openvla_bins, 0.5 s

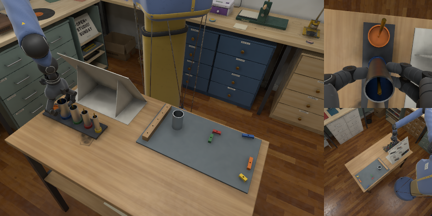R -486 1 1109, -9 67 74, 46 -63 63, 34, tips 0 -30 158, 15 25 160, -15 28 160. Base. Camera 853, 3 -72 -70

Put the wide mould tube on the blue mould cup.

126 131 131 122 136 119 33 128 127 130 128 128 127 128 127 127 128 128 128
